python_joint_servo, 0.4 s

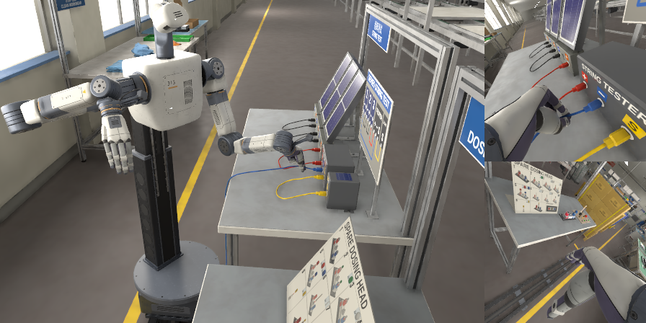R joints 107 104 -83 139 73 -89 57, 364 -422 325, 0 0 -100, 91 -42 0, 96, tips 15 -12 123, 21 106 124, 4 106 125, -13 107 122, -28 104 102. L joints 18 0 -4 95 -47 -112 114, 514 346 49, 32 23 -92, 53 -85 -3, 0, tips 10 -42 124, 17 -49 125, 6 -44 66, -10 -42 58, -21 -41 53. Torso joints 780. Base. Camera 1333 -987 863, -59 67 -45, 75 66 0
right.servo_j([1.870, 1.811, -1.453, 2.423, 1.280, -1.554, 0.998])
right.gripper.move(0.096)
right.move_thumb(0.015, -0.012, 0.123)
right.move_index(0.021, 0.106, 0.124)
right.move_middle(0.004, 0.106, 0.125)
right.move_ring(-0.013, 0.107, 0.122)
right.move_little(-0.028, 0.104, 0.102)
left.servo_j([0.312, 0.002, -0.061, 1.661, -0.822, -1.962, 1.981])
left.gripper.move(0.000)
left.move_thumb(0.010, -0.042, 0.124)
left.move_index(0.017, -0.049, 0.125)
left.move_middle(0.006, -0.044, 0.066)
left.move_ring(-0.010, -0.042, 0.058)
left.move_little(-0.021, -0.041, 0.053)
torso.move(0.780)
base.move(0.000, 0.000, 0.000)

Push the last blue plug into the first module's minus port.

left.servo_j([0.350, -0.032, -0.128, 1.480, -0.997, -2.016, 2.011])
left.move_thumb(0.016, -0.037, 0.125)
left.move_index(0.016, -0.056, 0.126)
left.move_middle(0.006, -0.044, 0.074)
left.move_ring(-0.010, -0.040, 0.066)
left.move_little(-0.021, -0.039, 0.059)
